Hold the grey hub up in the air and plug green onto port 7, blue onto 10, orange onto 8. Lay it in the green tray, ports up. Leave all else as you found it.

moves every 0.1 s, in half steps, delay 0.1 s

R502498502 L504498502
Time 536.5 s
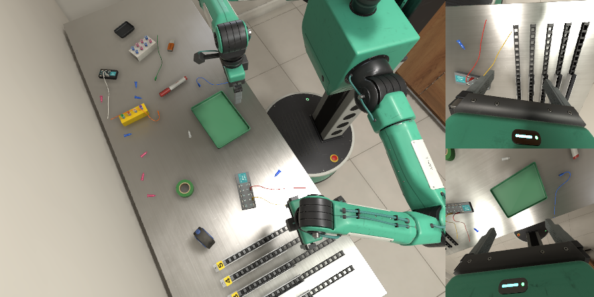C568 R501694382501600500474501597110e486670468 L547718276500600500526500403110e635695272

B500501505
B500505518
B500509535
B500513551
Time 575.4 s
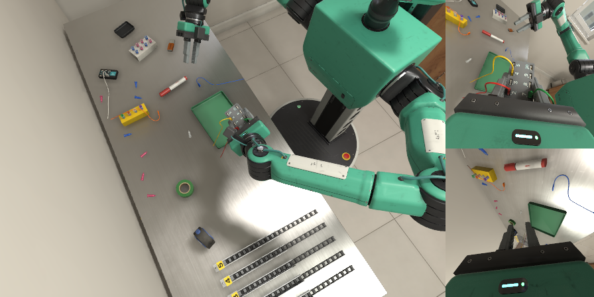C568 R462709420484571432572556542026e507685542 L505693355475545585578457546050e605644280

R502552542532494430500
R504556530526492439500
R505572518519492455500
R505578510512496473500
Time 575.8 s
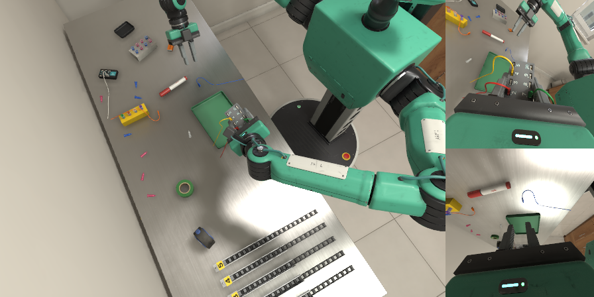C568 R462721428523582448585509553026e500679536 L505693355475545585578457546050e605644280

R504572504
R502552500502500498500
R502524500
hold
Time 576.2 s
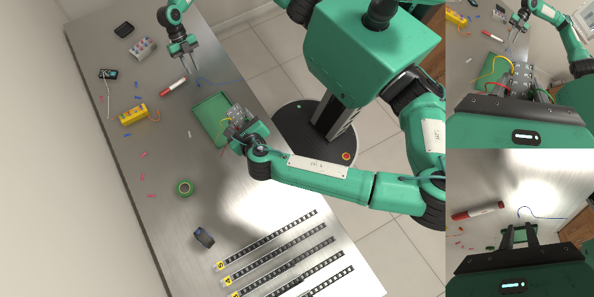C568 R462735429531582451584500554026e497680533 L505693355475545585578457546050e605644280

hold
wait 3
R502496498
hold
hold
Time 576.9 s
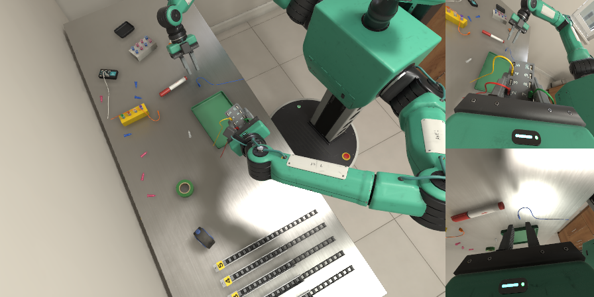C568 R462735429531582451584500554026e497680533 L505693355475545585578457546050e605644280

hold
R507510490500502500490
R511524483
R515534477500502500500
R515536477500504500500e485506483
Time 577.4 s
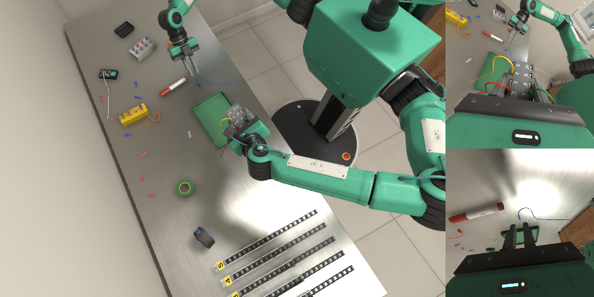C568 R463738427530582451585500553016e496679532 L505693355475545585578457546050e605644280

R515536479e485512483
R511532485e489514489
R507524490e491504489
R506516496e494500494
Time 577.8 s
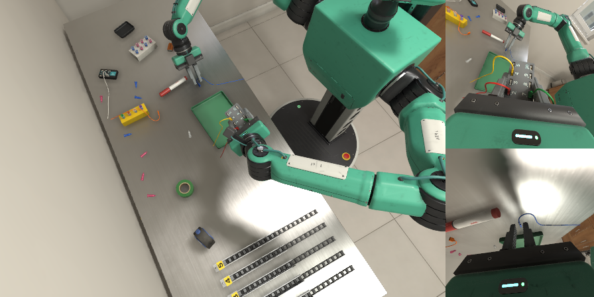C568 R466746422530582451586500552016e494682529 L505693355475545585578457546050e605644280

R504506498
hold
R504506498502500500485
hold
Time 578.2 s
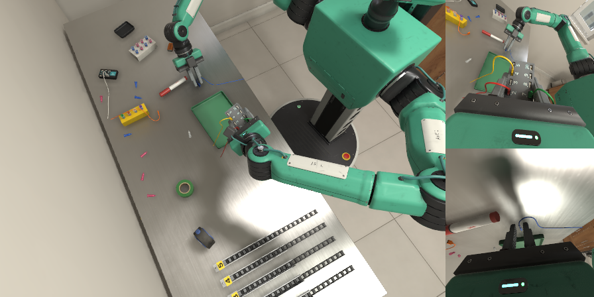C568 R466747422530582451586500552015e493682529 L506693355475545585578457546050e605644280

hold
hold
hold
hold
R504472498
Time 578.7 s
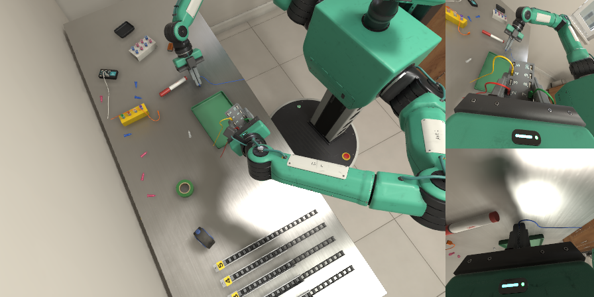C568 R466747422530582451586500552002e493682529 L505693355475545585578457546050e605644280

R506438500
R510406503
R516390507
R518382509500498500500
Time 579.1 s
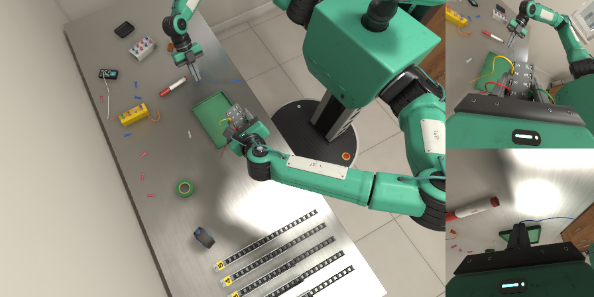C568 R466736422529582451586500551002e495681531 L505693355475545585578457546050e605644280

R520382509500496502500e508478506
R522384509494482508500
R524388507487466513500
R522402497483452519500
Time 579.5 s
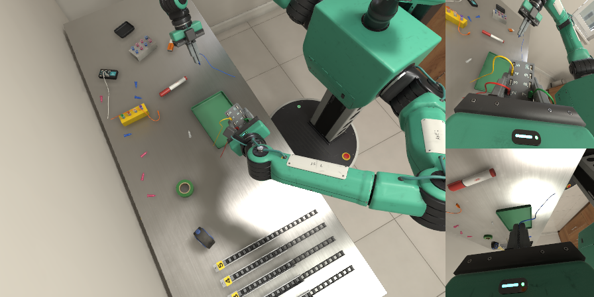C568 R470708424530582451581505559002e497677533 L505693355475545585578457546050e605644280

R521414481479442525500
R518432459476436527500
R517448443474438527500e467458448
R516460437472438526500
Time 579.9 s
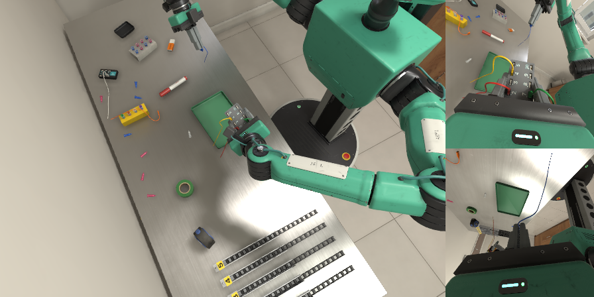C568 R474693421536580452552526581002e494672528 L505693355475545585578457546050e605644280

R515462441470438526500
R515464443470440526500
R515464443470440526500
R513464443468440526500e471478442
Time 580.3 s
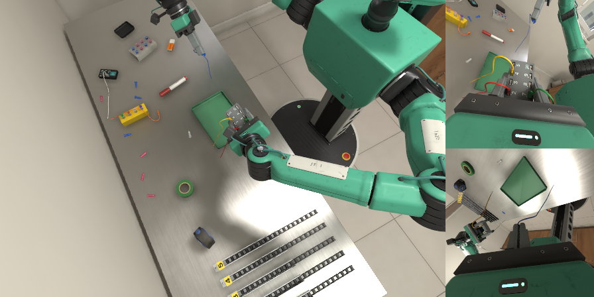C568 R476685408542578453505549587002e487666517 L505693355475545585578457546050e605644280

R513466445467442524500e475482444
R515466445467442524500e475488442
R515464445464442526500e475492440
R513464443462442526500e476492436
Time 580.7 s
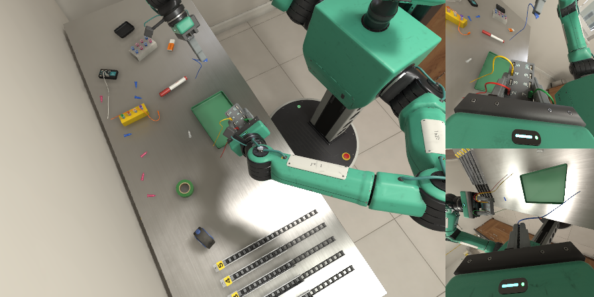C568 R479678396549575455460565565002e482662505 L505693355475545585578457546050e605644280

R515464443463444524500
R517466441463444524500
R520468437461444524500
R528476432461444524500e482500425
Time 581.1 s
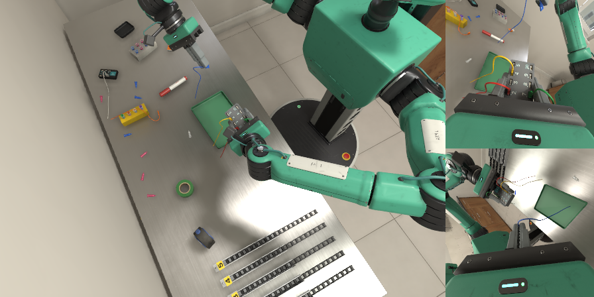C568 R481670383554572457429567522002e477661491 L505693355475545585578457546050e605644280

R538488428459446524500e484504427
R550504427457446524500e484516429
R558522427461452520500e486524435
R564534430475468513500
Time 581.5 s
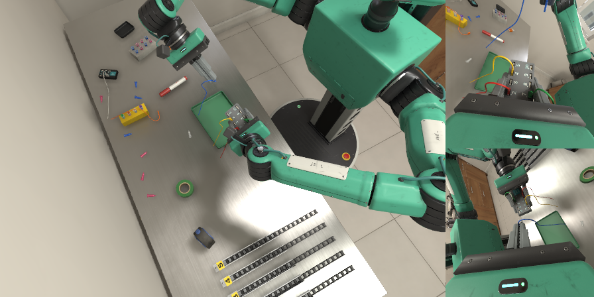C568 R490669366560568459420549465002e473663473 L506693355475545585578457546050e605644280

R562540437490488505500
R548540463
R533538488
R516522503
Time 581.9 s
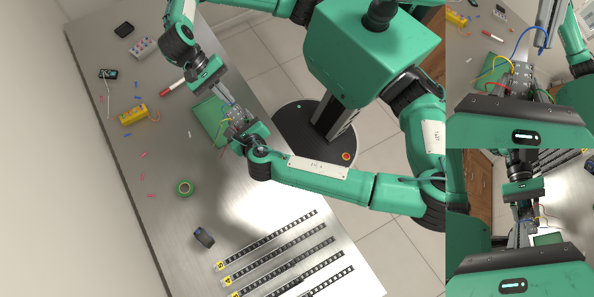C568 R501677355561568459422543454002e472666466 L506693355475545585578457546050e605644280

hold
hold
R502498500
hold
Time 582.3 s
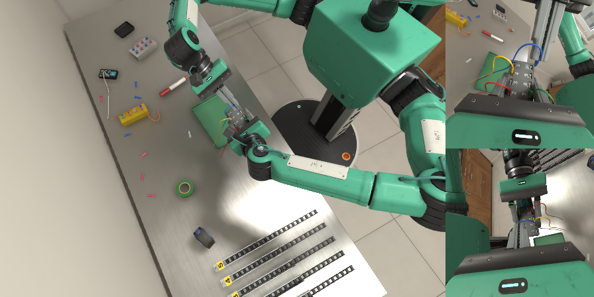C568 R502680355561568459422543454002e471668467 L505693355475545585578457546050e605644280

hold
hold
hold
hold
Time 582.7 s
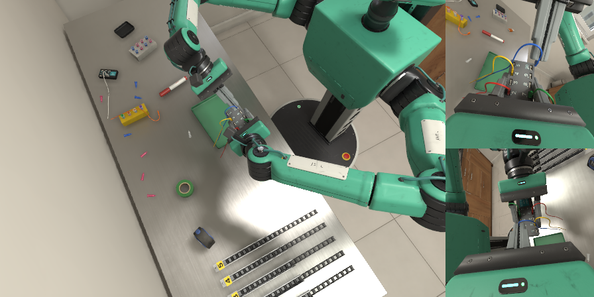C568 R502680355561568459422543454002e471668467 L506693355475545585578457546050e605644280

hold
hold
hold
hold
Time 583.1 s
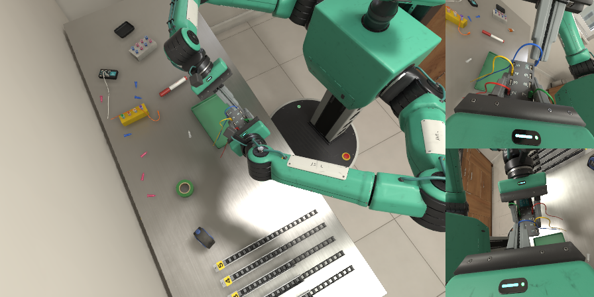C568 R502680355561568459422543454002e471668467 L506693355475545585578457546050e605644280

hold
hold
R500502504496502498500
R500508508494504496500e499508518
R502510508e499508516
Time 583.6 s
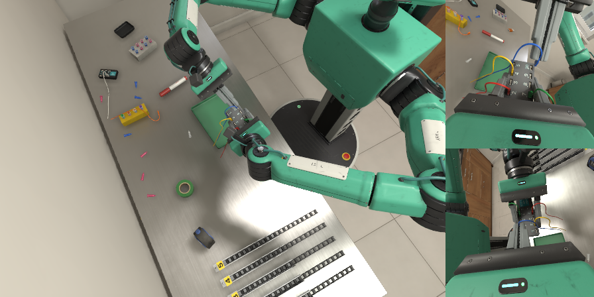C568 R502680355562566457422543454002e471669469 L506693355475545585578457546050e605644280

R504508506498500498500
hold
hold
hold
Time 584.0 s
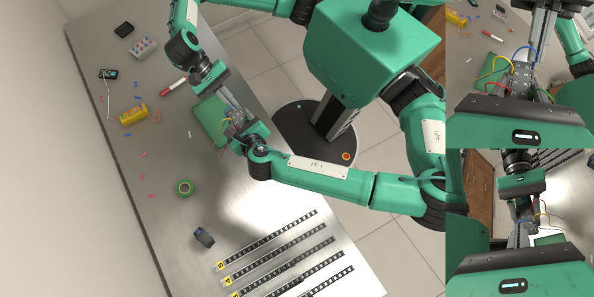C568 R502682356562565456423544454002e471670470 L505693355475545585578457546050e605644280

hold
hold
hold
R504500502
hold
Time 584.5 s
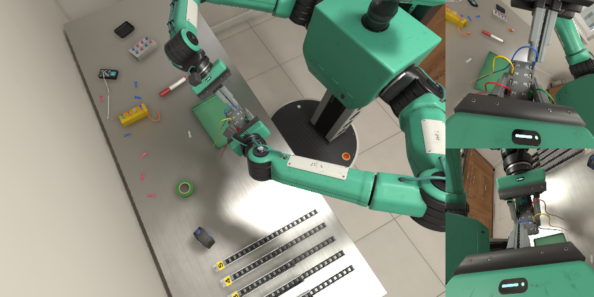C568 R502682356562565456423544454002e471670470 L505693355475545585578457546050e605644280

hold
R502498502
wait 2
R502500502500502500500
R504504502
R504506504
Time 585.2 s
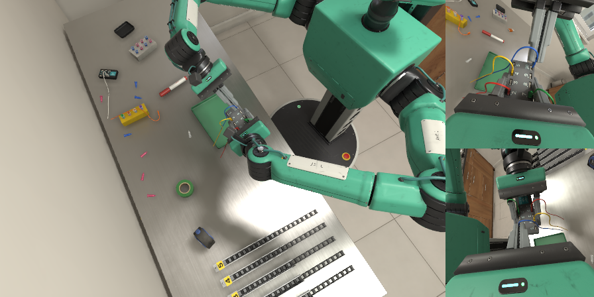C568 R502682357562565456422544455002e471670471 L505693355475545585578457546050e605644280

R504504504500500502500
R504504504
R506506504
R506508504
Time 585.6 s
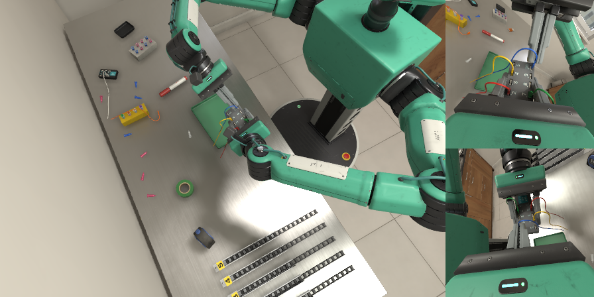C568 R503683357561565455422543455002e471670472 L506693355475546585578457546050e605644280

R504508504
R504508504
R506508504
R506510504
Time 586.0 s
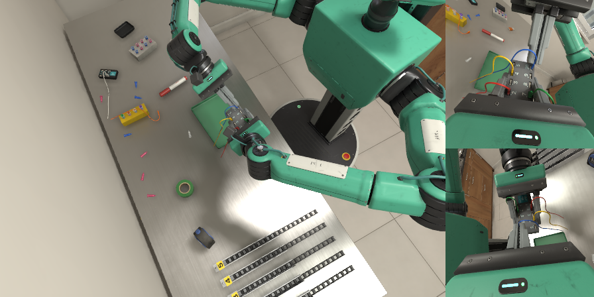C568 R503684358562565455422543455002e471671472 L506694355475546585578457546050e604644280

R506510504
R506510504
hold
R502500500
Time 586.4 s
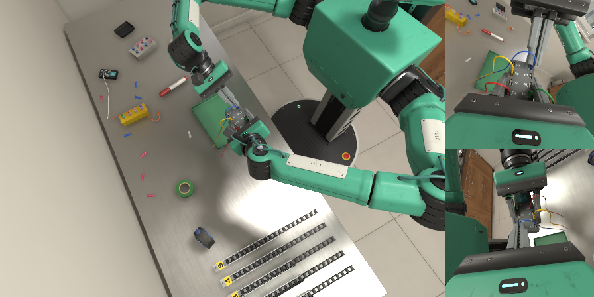C568 R503685358562565455422543455002e471672473 L506694355475547585578457546050e604644280

R502496498
R500494498
R500492498
hold
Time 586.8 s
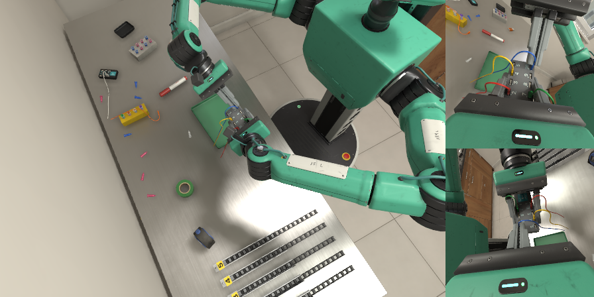C568 R503685358562565456422543455002e471671472 L505693355475546585578457546050e605644280

R502496500
hold
hold
R502498500500500500511
hold
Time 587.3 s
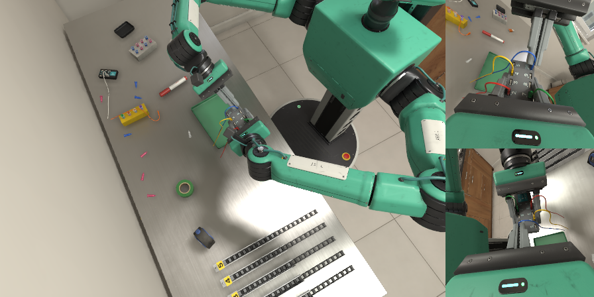C568 R503684357562565456422543455002e471671472 L505693355474545585578457546050e605644280

hold
hold
R493488510
R475468523
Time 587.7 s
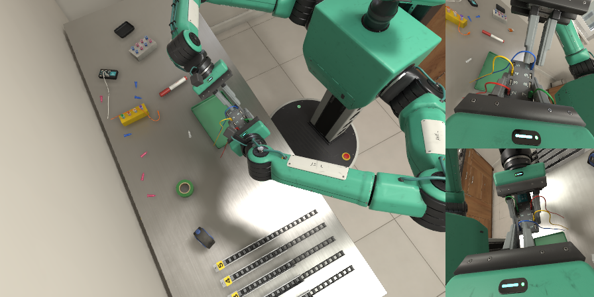C568 R502684358562565456422543455013e471671472 L506693355475545585578457546050e605644280

R450462531502500502500e503488512
R428474538506498504500e504484508
R414502535517496511500e502484492
R406534529531494520500e502480466
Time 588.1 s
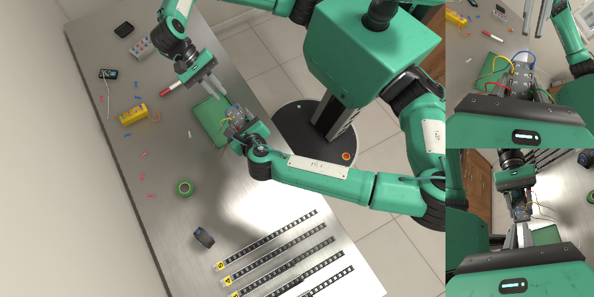C568 R490679364560568459421543456013e472669475 L506693355475545585578457546050e605644280

R407558521542494529500e501474442
R403566522552492535500e504468424
R406562525556492537512e509466418
R404560527556492541500e511470412
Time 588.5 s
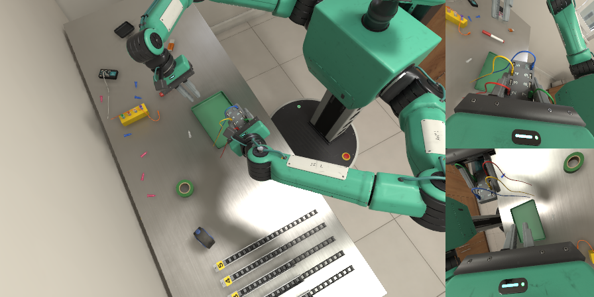C568 R469691370546588487415539465013e472663465 L505693355475545585578457546050e605644280

R406556525556492543500e519464415
R406554525553492545500e527452411
R404552527553492547500e531458408
R402550526551492547500e525488409
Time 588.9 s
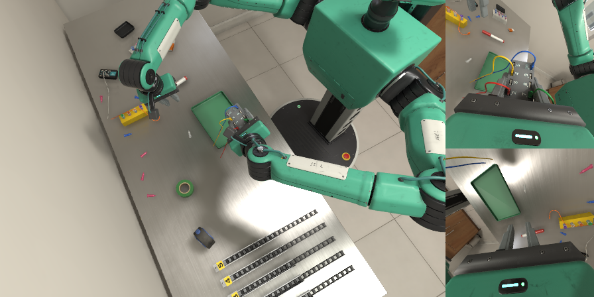C568 R449703375518595526407525472025e476655449 L505693355475545585578457546050e605644280

R408558525549492545500e517518415
R421574521546492543500e512536425
R443586515534492536500e504548438
R472590506521494523500e496558462
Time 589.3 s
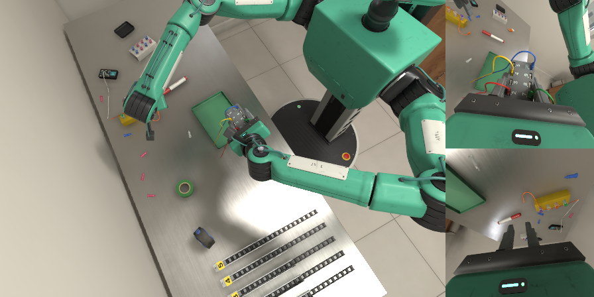C568 R431717380489582557404506472025e480656432 L505693355475545585578457546050e605644280

R490588503511496513500e493560478
R500572502e495546484
R502546502
hold
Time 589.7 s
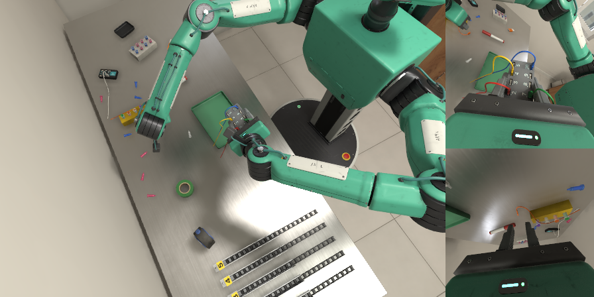C568 R428734380481576562404500471025e479666428 L505693355475545585578457546050e605644280

hold
R502498500
hold
hold
